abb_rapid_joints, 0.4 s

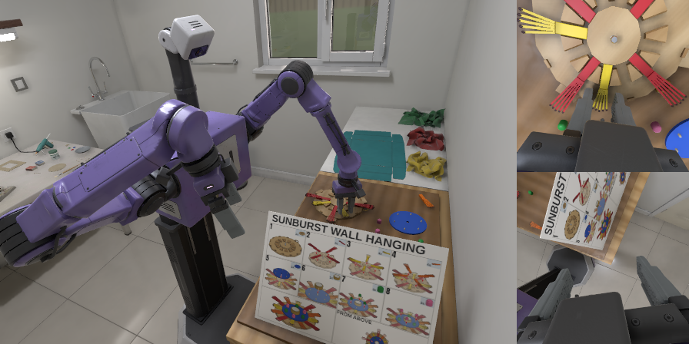R joints 149 69 72 117 -18 -118 51, 396 -244 405, 24 20 -95, 64 -77 0, 94. L joints 138 -4 -11 113 31 -31 110, 449 297 48, 0 0 -100, 79 61 0, 30. Torso joints 713. Base. Camera 732 -595 791, -51 68 -52, 83 55 -9
T_ROB_R: MoveAbsJ [149.2,69.5,71.7,117.1,-17.6,-118.1,51.0], vmax, fine, tool0;
T_ROB_R: g_MoveTo 94.0;
T_ROB_L: MoveAbsJ [137.6,-4.1,-10.6,113.5,31.0,-31.4,109.8], vmax, fine, tool0;
T_ROB_L: g_MoveTo 29.9;
Set_torso [713.2];
Set_base [0.0,0.0,0.0];

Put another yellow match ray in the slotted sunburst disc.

T_ROB_R: MoveAbsJ [149.1,69.4,71.7,117.0,-17.6,-118.0,50.9], vmax, fine, tool0;
T_ROB_L: MoveAbsJ [133.5,-7.9,-9.7,98.7,32.2,-43.8,116.9], vmax, fine, tool0;
